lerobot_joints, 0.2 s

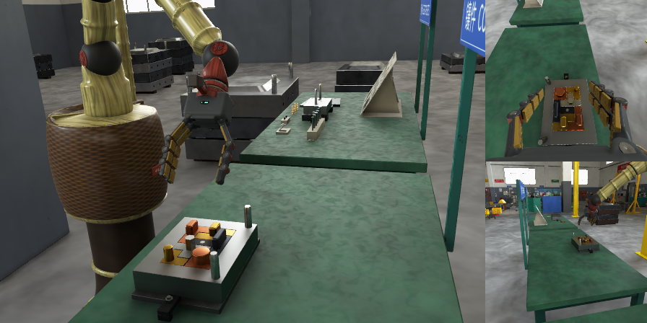R joints 24 15 56 58 -61 43 -76, 630 -449 209, 8 -69 -72, -99 -11 0, 99. Torso joints 282. Camera 1055 -1116 501, -41 85 -33, 91 41 -5
{"j1.pos": 24.2, "j2.pos": 14.7, "j3.pos": 56.4, "j4.pos": 58.3, "j5.pos": -60.9, "j6.pos": 42.8, "j7.pos": -76.4, "grip.pos": 75, "t1.pos": 281.9}

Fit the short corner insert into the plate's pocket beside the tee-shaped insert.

{"done": true}
